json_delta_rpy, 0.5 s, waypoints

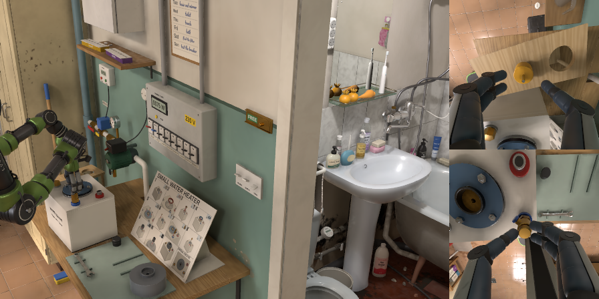R 483 6 271, 0 -1 -100, -15 -99 1, 18, tips 0 -18 145, 12 17 147, -12 17 147. L 649 322 227, 0 0 -100, 92 -40 0, 56, tips 0 37 145, 12 -36 147, -12 -36 146. Base. Camera -408 -1610 1207, 68 62 -40, 67 -74 1

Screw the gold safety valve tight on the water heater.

{"right": {"position": {"x": 0.3, "y": 0.8, "z": 0.8}, "rotation": {"roll": 0.4, "pitch": -0.1, "yaw": 12.7}, "grip": 0.00, "thumb": {"thumb_x": 0.0, "thumb_y": 13.5, "thumb_z": -4.6}, "index": {"index_x": 0.0, "index_y": -11.2, "index_z": -3.5}, "middle": {"middle_x": 0.0, "middle_y": -11.0, "middle_z": -3.7}}, "left": {"position": {"x": 0.2, "y": 0.2, "z": -0.2}, "grip": 0.45, "thumb": {"thumb_x": 0.0, "thumb_y": 0.3, "thumb_z": 0.0}, "index": {"index_x": 0.0, "index_y": 0.0, "index_z": -0.8}, "middle": {"middle_x": 0.0, "middle_y": 0.1, "middle_z": 0.0}}, "base": {"forward": 0.2, "left": 0.1, "turn_left": 0.0}}
